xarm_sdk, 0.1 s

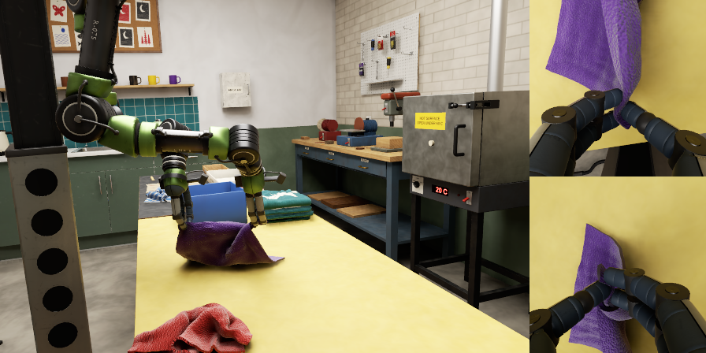R 364 -240 935, 15 6 -99, -56 -82 -13, 0, tips 0 -15 142, 12 -4 144, -12 -2 146. L 198 -124 934, 15 7 -99, -56 -82 -14, 0, tips 0 11 145, 12 -3 147, -12 -3 147. Base. Camera -122 -1122 1227, 49 85 -17, 86 -51 -4
right.set_servo_cartesian([363.8, -240.1, 935.1, -172.2, -4.9, -35.1])
right.set_gripper_position(0)
right.move_thumb(0.0, -14.7, 142.2)
right.move_index(11.5, -3.9, 143.5)
right.move_middle(-11.5, -1.7, 145.7)
left.set_servo_cartesian([198.0, -124.5, 934.3, -172.0, -4.6, -35.2])
left.set_gripper_position(0)
left.move_thumb(0.0, 10.9, 144.7)
left.move_index(11.5, -3.0, 147.3)
left.move_middle(-11.5, -3.3, 146.6)
base.move(0.0, 0.0, 0.0)

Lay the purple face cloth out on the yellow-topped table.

right.set_servo_cartesian([346.4, -265.0, 906.6, -171.5, -4.2, -35.1])
right.move_thumb(0.0, 3.1, 133.8)
right.move_index(11.5, -17.2, 135.6)
right.move_middle(-11.5, -19.5, 135.0)
left.set_servo_cartesian([180.6, -149.4, 905.9, -171.5, -4.3, -34.8])
left.move_thumb(0.0, -14.5, 130.6)
left.move_index(11.5, 18.3, 135.6)
left.move_middle(-11.5, 16.7, 135.6)
base.move(0.0, -0.1, 0.0)
